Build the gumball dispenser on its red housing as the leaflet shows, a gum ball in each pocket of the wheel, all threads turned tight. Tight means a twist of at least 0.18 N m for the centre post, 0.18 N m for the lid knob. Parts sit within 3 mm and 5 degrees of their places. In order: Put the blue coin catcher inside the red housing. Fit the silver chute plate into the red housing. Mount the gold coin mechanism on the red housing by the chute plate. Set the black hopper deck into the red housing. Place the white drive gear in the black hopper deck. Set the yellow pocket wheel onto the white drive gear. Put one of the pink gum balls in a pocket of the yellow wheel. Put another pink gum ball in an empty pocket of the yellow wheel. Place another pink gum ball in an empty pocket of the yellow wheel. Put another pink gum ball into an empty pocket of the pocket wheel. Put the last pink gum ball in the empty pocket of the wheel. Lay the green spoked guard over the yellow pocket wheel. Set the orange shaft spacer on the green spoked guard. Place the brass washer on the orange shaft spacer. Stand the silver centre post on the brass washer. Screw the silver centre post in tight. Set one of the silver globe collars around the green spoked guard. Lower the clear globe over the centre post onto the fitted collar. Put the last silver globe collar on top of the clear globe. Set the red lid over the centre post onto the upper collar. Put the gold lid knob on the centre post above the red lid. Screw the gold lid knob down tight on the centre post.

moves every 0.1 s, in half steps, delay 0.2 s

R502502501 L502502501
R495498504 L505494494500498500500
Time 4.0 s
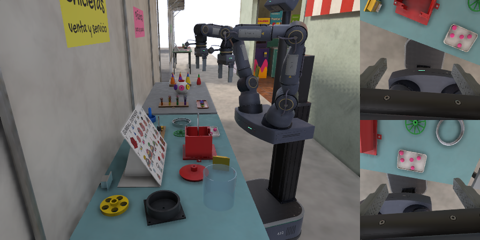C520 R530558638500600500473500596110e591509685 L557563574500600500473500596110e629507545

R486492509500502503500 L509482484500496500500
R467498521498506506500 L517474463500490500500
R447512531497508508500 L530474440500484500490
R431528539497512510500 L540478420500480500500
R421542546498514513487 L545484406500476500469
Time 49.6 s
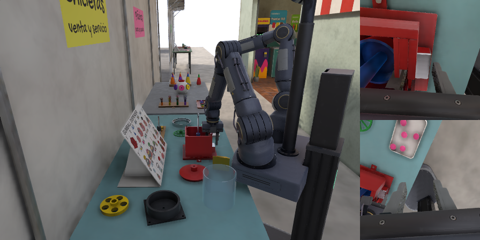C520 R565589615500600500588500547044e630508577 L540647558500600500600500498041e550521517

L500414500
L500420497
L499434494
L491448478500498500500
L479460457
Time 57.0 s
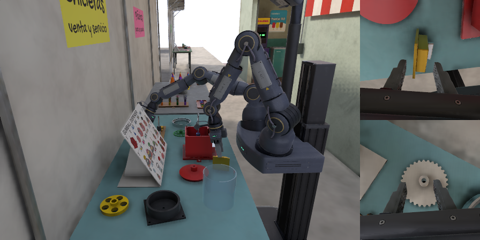C520 R432649609454583468443500582044e530566628 L545640514520598494528500596045e566514504

L508538499
L508540499
L507534498
L504526498
L503514500
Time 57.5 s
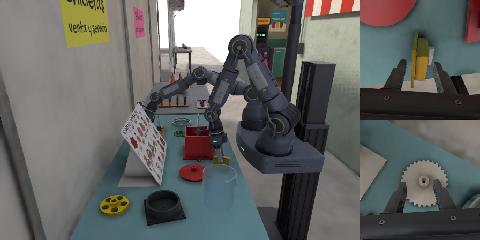C520 R432649609454583468443500582044e530566628 L546649514520598494528500596045e559518508

L503506500
hold
L503502500502500501460
L501502498502500501460
L501502498500500500460
L501502498500500500462
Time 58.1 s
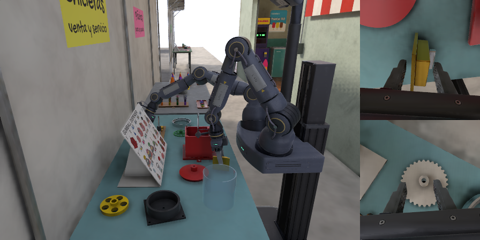C520 R432649609454583468443500582044e530566628 L547650514520598494528500596045e558519508

hold
hold
hold
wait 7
L503486500500502500500
L506468502500508500500
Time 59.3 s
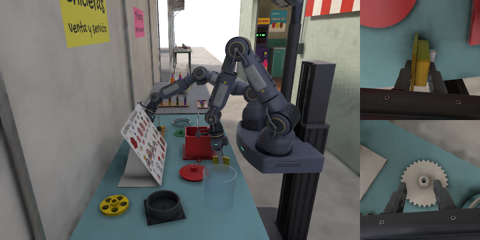C520 R432649609454583468443500582044e530566628 L547650513520598494528500596025e558519508

L517450510500516500500
L526440519500526500500
L534442528500532500500
L537446535500536500500
L537450540500538500500e559478494
